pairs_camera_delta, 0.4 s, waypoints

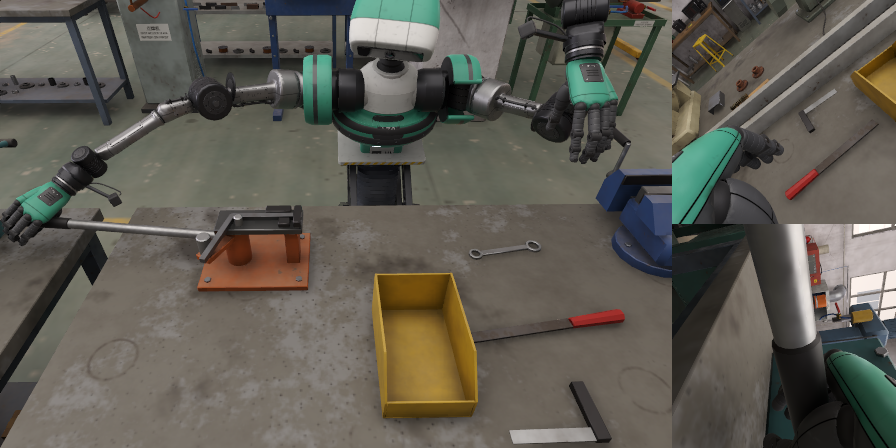R -723 28 999, -69 65 32, -5 39 -92, 21, tips 15 29 124, 21 65 125, 4 65 125, -12 65 122, -27 68 109. L 422 -156 790, 0 78 63, -2 -63 78, 96, tips 15 12 123, 21 -106 124, 4 -106 125, -13 -107 122, -28 -104 102. Camera 707, 0 -77 -64

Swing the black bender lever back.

R: position x=+9 y=+8 z=-10 rotation rx=+6.1 ry=-0.6 rz=+1.3 grip=-16 thumb thumb_x=+1 thumb_y=+9 thumb_z=-1 index index_x=+0 index_y=-1 index_z=+0 middle middle_x=+0 middle_y=+0 middle_z=+0 ring ring_x=+0 ring_y=+0 ring_z=+0 little little_x=+0 little_y=-1 little_z=+0 | L: position x=+0 y=+0 z=+0 rotation rx=+0.4 ry=+0.3 rz=+0.1
